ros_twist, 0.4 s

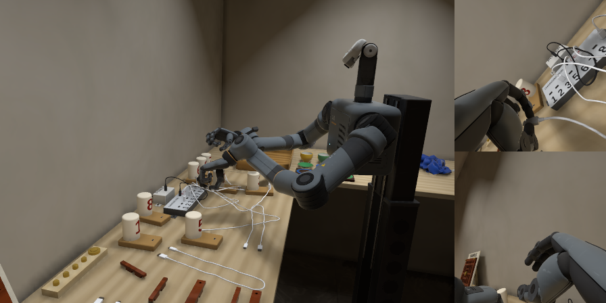R 591 -107 260, 33 87 -37, 82 -7 57, 34, tips 17 22 124, 26 72 125, 6 72 125, -13 40 67. L 621 59 124, 20 25 -95, -97 20 -15, 0, tips 17 -34 106, 25 -56 109, 6 -45 63, -14 -43 56. Base. Camera 553 1278 607, 0 -97 -26, -100 0 3

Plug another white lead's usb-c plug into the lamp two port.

right_twist: {linear: {x: 0.000, y: 0.000, z: 0.000}, angular: {x: 0.00, y: 0.00, z: 0.00}}
right_gripper: {position: 0.034}
right_thumb: {thumb_x: 0.000, thumb_y: 0.000, thumb_z: 0.000}
right_index: {index_x: 0.000, index_y: 0.000, index_z: 0.000}
right_middle: {middle_x: 0.000, middle_y: 0.000, middle_z: 0.000}
right_ring: {ring_x: 0.000, ring_y: 0.000, ring_z: 0.000}
left_twist: {linear: {x: -0.044, y: -0.038, z: 0.043}, angular: {x: -0.58, y: -0.71, z: 0.37}}
left_gripper: {position: 0.000}
left_thumb: {thumb_x: 0.000, thumb_y: 0.000, thumb_z: 0.000}
left_index: {index_x: 0.000, index_y: 0.000, index_z: 0.000}
left_middle: {middle_x: 0.000, middle_y: 0.000, middle_z: 0.000}
left_ring: {ring_x: 0.000, ring_y: 0.000, ring_z: 0.000}
cmd_vel: {linear: {x: 0.000, y: 0.000}, angular: {z: 0.000}}
